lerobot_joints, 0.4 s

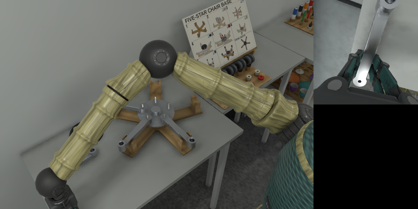R joints 120 12 42 81 -49 -59 96, 852 -19 47, 0 1 -100, -78 -63 -1, 29. Torso joints 532. Camera 501 416 1033, 4 -70 -71, -100 -1 -4
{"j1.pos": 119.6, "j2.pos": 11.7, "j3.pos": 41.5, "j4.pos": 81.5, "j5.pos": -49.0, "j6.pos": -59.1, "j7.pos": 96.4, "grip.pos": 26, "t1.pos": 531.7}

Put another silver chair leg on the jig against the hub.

{"j1.pos": 127.3, "j2.pos": 15.5, "j3.pos": 41.1, "j4.pos": 86.0, "j5.pos": -46.2, "j6.pos": -62.7, "j7.pos": 101.2, "grip.pos": 17, "t1.pos": 532.6}
